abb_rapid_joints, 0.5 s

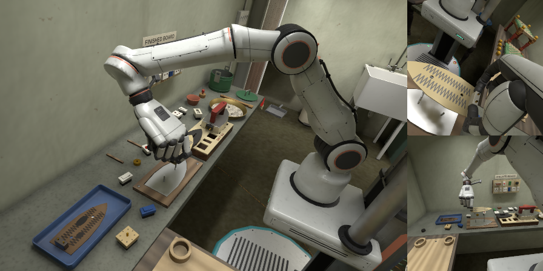R joints -23 39 73 -31 129 158, 521 233 151, -1 -1 -100, -100 5 1, 13, tips 25 42 154, 26 89 156, 9 64 89, -14 61 79, -31 59 72. Torso joints 487. Camera 256 733 642, 26 -79 -56, -89 -41 17
MoveAbsJ [-22.6,38.8,73.2,-30.9,128.7,158.4], vmax, fine, tool0;
g_MoveTo 13.1;
Set_thumb [24.6,42.2,154.3];
Set_index [26.2,89.2,156.3];
Set_middle [9.1,64.0,88.9];
Set_ring [-14.3,60.5,79.5];
Set_little [-31.2,59.2,72.5];
Set_torso [486.8];

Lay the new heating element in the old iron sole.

MoveAbsJ [-22.0,42.9,69.5,-30.9,128.7,158.2], vmax, fine, tool0;
g_MoveTo 0.0;
Set_thumb [27.2,61.3,146.3];
Set_index [28.0,71.0,147.5];
Set_middle [9.1,64.1,88.9];
Set_ring [-14.8,60.3,79.4];
Set_little [-30.5,58.7,73.0];
